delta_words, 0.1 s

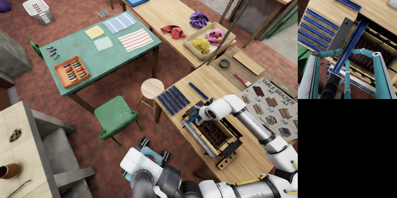R 334 825 243, 7 98 20, 59 12 -80, 39, tips 0 -27 200, 21 14 199, -21 13 199. Base. Camera 973, 0 91 41, 100 1 0

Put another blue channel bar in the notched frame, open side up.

R right 1 up 11 near 1 open 2t500500500i501500501m499500500 B500500500
